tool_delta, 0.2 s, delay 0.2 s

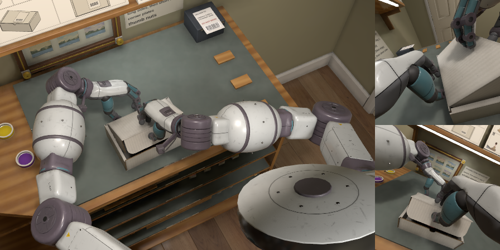R -79 1287 769, -29 95 12, -46 -25 85, 32, tips 22 36 152, 29 88 154, 6 89 155. L -160 1379 885, 33 93 -14, -80 19 -57, 43, tips 26 -27 153, 31 -91 155, 6 -91 154. Base. Camera 2261, 3 85 52, 100 -3 0

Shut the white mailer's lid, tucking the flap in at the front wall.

R506510474508500501501t501499500i500501500m500499500 L501500500500500499499t502499500i500500500m500500500 B500500500
